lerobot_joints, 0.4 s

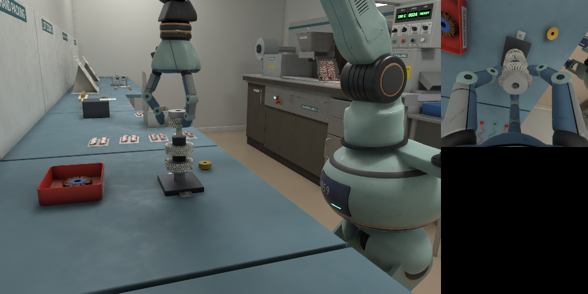R joints -13 18 92 -2 61 -160, 480 109 148, 0 0 -100, -99 11 0, 48, tips 0 -30 147, 28 16 146, -29 17 146. Torso joints 255. Base. Camera 533 784 264, -20 -95 -26, -98 20 2
{"j1.pos": -13.0, "j2.pos": 18.3, "j3.pos": 92.4, "j4.pos": -2.5, "j5.pos": 61.0, "j6.pos": -159.6, "grip.pos": 34, "thumb_x.pos": 0.0, "thumb_y.pos": -30.2, "thumb_z.pos": 146.5, "index_x.pos": 28.1, "index_y.pos": 16.5, "index_z.pos": 146.4, "middle_x.pos": -28.5, "middle_y.pos": 16.8, "middle_z.pos": 146.3, "t1.pos": 254.8, "forward.pos": 0.0, "left.pos": 0.0, "turn_left.pos": 0.0}

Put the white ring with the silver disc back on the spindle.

{"j1.pos": -12.9, "j2.pos": 19.6, "j3.pos": 94.1, "j4.pos": -2.5, "j5.pos": 57.9, "j6.pos": -159.6, "grip.pos": 24, "thumb_x.pos": 0.0, "thumb_y.pos": -19.1, "thumb_z.pos": 143.0, "index_x.pos": 14.1, "index_y.pos": 8.1, "index_z.pos": 141.7, "middle_x.pos": -14.6, "middle_y.pos": 8.4, "middle_z.pos": 141.7, "t1.pos": 254.9, "forward.pos": 0.0, "left.pos": 0.0, "turn_left.pos": 0.0}
